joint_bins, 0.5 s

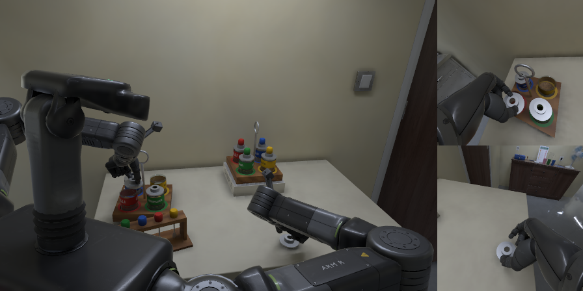R joints 103 55 -103 116 -136 90 -35, 551 -298 51, 45 15 -88, 32 -95 1, 29, tips 15 16 124, 15 77 126, 7 43 74, -10 40 66, -22 39 59. L joints 125 37 -107 116 76 -103 146, 500 195 150, 25 -11 -96, -37 -93 0, 13, tips 15 -26 124, 15 -64 125, 7 -45 63, -10 -43 56, -22 -42 51. Torso joints 202. Base. Camera -221 -315 649, 87 28 -41, 32 -95 3

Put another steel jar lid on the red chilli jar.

128 128 128 128 128 128 128 77 128 128 128 128 128 128 128 128 128 128 128 128 128 128 128 122 137 119 126 118 135 126 0 128 128 128 128 128 128 128 128 128 128 128 128 128 128 128 128 128 128 128
